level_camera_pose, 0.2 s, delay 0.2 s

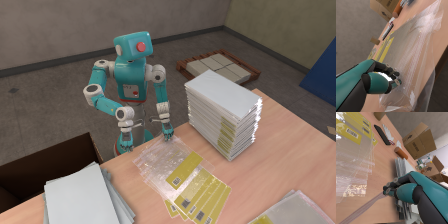R -97 701 438, 5 99 -10, 14 -10 -98, 0, tips 10 28 83, 16 32 82, 5 34 84, -6 27 40, -14 26 36. L 66 779 563, 8 97 -21, -33 23 92, 3, tips 10 -25 82, 16 -38 83, 4 -37 83, -6 -26 44, -14 -25 39. Camera 1531, 7 71 70, 100 -10 0
R476675359505599490514490402000t500500500i500500500m500500500r500500500l500500500 L517695391508597479467523592003t500500500i500500500m500500500r500500500l500500500

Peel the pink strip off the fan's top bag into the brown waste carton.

R473674357503599490523490403000t500512496i498497499m499494497 L517695391508597479467523592009t500506501i499500499m501500500l500500501
